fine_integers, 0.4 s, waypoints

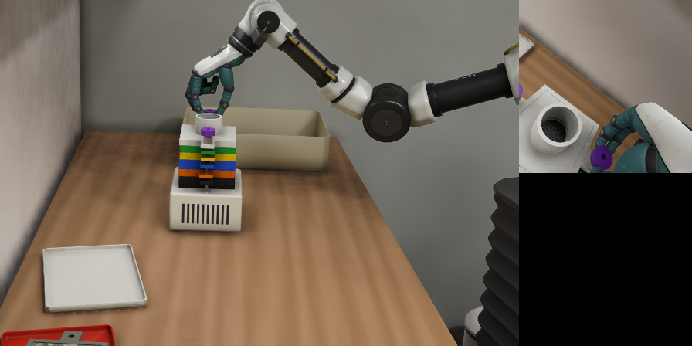R 639 -447 209, 0 0 -100, 99 -16 0, 21, tips 15 30 124, 24 65 126, 6 66 125, -9 40 65, -21 39 59. Base. Camera 948 1263 623, -23 -93 -30, -97 22 5
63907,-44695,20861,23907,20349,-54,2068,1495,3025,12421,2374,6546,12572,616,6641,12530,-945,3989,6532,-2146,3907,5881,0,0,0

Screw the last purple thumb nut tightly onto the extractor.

64037,-44494,20901,30566,7396,11,445,1695,5075,11671,2181,5277,12187,608,5465,12147,-1037,3985,6012,-2039,4010,5453,-17,-6,-3
